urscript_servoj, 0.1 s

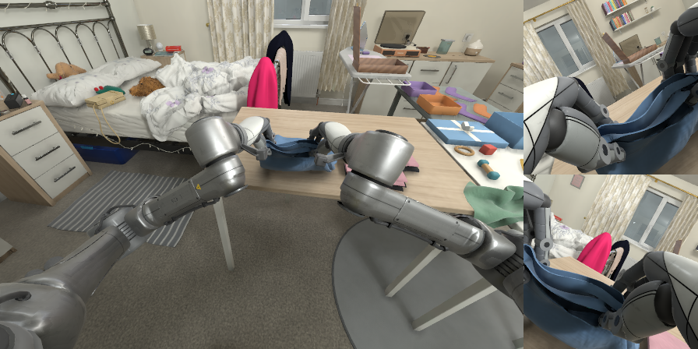R joints 52 41 -48 132 15 -83 73, 626 -49 933, 43 27 -86, 87 14 48, 1, tips 19 52 133, 25 73 134, 7 64 139, -12 61 131. L joints 44 33 -36 133 14 -87 60, 625 75 934, 43 -26 -86, -87 13 -48, 1, tips 17 -42 135, 26 -58 137, 6 -59 137, -11 -51 130. Torso joints 546. Base. Camera 139 14 1254, 75 13 -65, 16 -99 0
servoj([0.9148, 0.7106, -0.8412, 2.3082, 0.2586, -1.4548, 1.2801]) # right
rq_move(253) # right
set_thumb([0.019, 0.052, 0.133]) # right
set_index([0.025, 0.073, 0.134]) # right
set_middle([0.007, 0.064, 0.139]) # right
set_ring([-0.012, 0.061, 0.131]) # right
servoj([0.7709, 0.5809, -0.6270, 2.3237, 0.2494, -1.5260, 1.0407]) # left
rq_move(253) # left
set_thumb([0.017, -0.042, 0.135]) # left
set_index([0.026, -0.058, 0.137]) # left
set_middle([0.006, -0.059, 0.137]) # left
set_ring([-0.011, -0.051, 0.130]) # left
set_torso([0.546])
set_base([0.000, 0.000, 0.0000])

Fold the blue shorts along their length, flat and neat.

servoj([0.9902, 0.7122, -0.7854, 2.3066, 0.3986, -1.5329, 1.2887]) # right
rq_move(255) # right
set_thumb([0.020, 0.068, 0.126]) # right
set_index([0.024, 0.070, 0.133]) # right
set_middle([0.006, 0.049, 0.132]) # right
set_ring([-0.012, 0.061, 0.130]) # right
servoj([0.8567, 0.5820, -0.5839, 2.3168, 0.3619, -1.6222, 1.0729]) # left
rq_move(255) # left
set_thumb([0.020, -0.068, 0.125]) # left
set_index([0.022, -0.043, 0.130]) # left
set_middle([0.006, -0.049, 0.132]) # left
set_torso([0.547])
set_base([0.000, 0.000, 0.0004])
